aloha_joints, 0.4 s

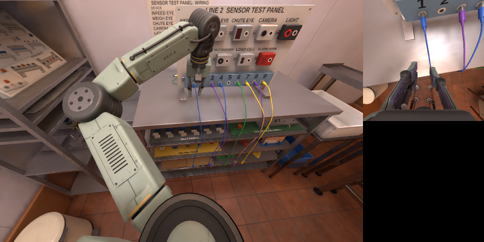R joints -57 108 65 100 -102 -104 -53, 723 37 1021, 22 4 -98, 9 -100 -2, 29. Torso joints 582. Base. Head 10 45. Camera 236 14 1314, 70 12 -71, 17 -99 0
[-0.997, 1.881, 1.133, 1.749, -1.776, -1.812, -0.921, 0.24, 0.582, 0.000, 0.000, 0.000, 0.173, 0.785]

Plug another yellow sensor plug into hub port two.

[-0.992, 1.879, 1.139, 1.740, -1.775, -1.813, -0.916, 0.24, 0.582, 0.009, 0.001, 0.014, 0.172, 0.784]
